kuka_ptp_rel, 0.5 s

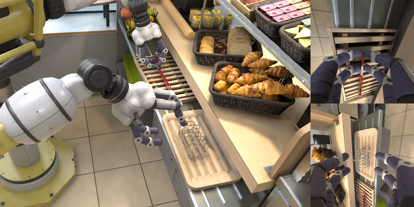R joints 85 12 -69 86 -118 68 23, 877 149 206, 52 50 -69, -43 -55 -72, 92, tips 30 -59 234, 29 59 235, -29 59 235, -29 -59 234. L joints 96 95 -88 137 -104 88 97, 487 638 53, 30 17 -94, 52 80 31, 2, tips 29 17 229, 29 -11 227, -29 -14 230, -29 15 230. Torso joints 450. Camera 1178 -461 930, -38 63 -68, 81 58 9

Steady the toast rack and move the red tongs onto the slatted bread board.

R: GRIP(92.2)
L: PTP_REL {A1 0.32, A2 -0.06, A3 0.71, A4 -0.54, A5 0.75, A6 0.60, A7 -0.64}
L: GRIP(70.3)
L: SET_thumb({thumb_x 0.0, thumb_y 36.7, thumb_z 4.8})
L: SET_index({index_x 0.0, index_y -45.9, index_z 6.5})
L: SET_middle({middle_x 0.0, middle_y -48.5, middle_z 5.5})
L: SET_ring({ring_x 0.0, ring_y 47.7, ring_z 5.4})
